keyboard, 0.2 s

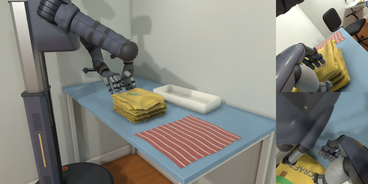R -44 347 1184, 40 76 -51, -47 65 60, 41, tips 15 19 125, 21 75 125, 4 75 125, -12 76 122, -28 78 109. L -138 348 1115, 31 86 -40, -52 51 69, 42, tips 15 -19 124, 21 -75 125, 4 -75 125, -13 -76 121, -28 -78 109. Base. Camera 442, -1 30 95, 100 2 0

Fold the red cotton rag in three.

R> d1 r15 w1 i2 j2 L> r14 w1 i3 j2
